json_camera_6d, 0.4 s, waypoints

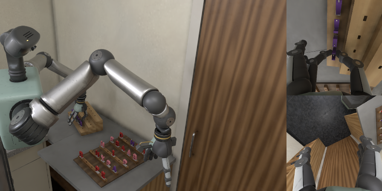R 60 279 1021, -5 89 45, -40 -44 81, 126, tips 0 -75 145, 23 74 147, 0 74 147, -23 74 147. L -458 182 1955, -12 90 42, 85 -13 51, 5, tips 0 12 145, 23 -78 145, 0 -11 146, -23 -84 143. Base. Camera 2006, 5 -89 -45
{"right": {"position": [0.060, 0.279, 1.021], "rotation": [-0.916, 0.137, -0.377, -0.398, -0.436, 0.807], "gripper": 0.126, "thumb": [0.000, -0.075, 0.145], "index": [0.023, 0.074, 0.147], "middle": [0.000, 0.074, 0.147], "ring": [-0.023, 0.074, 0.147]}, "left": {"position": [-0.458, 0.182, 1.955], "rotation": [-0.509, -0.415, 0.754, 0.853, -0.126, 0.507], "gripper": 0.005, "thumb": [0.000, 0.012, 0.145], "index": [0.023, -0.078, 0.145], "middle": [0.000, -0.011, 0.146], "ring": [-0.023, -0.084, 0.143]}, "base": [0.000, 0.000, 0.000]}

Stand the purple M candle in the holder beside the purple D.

{"right": {"position": [0.060, 0.279, 1.021], "rotation": [-0.916, 0.136, -0.377, -0.398, -0.437, 0.807], "gripper": 0.126, "thumb": [0.000, -0.075, 0.145], "index": [0.023, 0.074, 0.147], "middle": [0.000, 0.074, 0.147], "ring": [-0.023, 0.074, 0.147]}, "left": {"position": [-0.458, 0.182, 1.955], "rotation": [-0.509, -0.415, 0.754, 0.853, -0.126, 0.507], "gripper": 0.007, "thumb": [0.000, 0.013, 0.145], "index": [0.023, -0.078, 0.145], "middle": [0.000, -0.012, 0.146], "ring": [-0.023, -0.084, 0.143]}, "base": [0.000, 0.000, 0.000]}
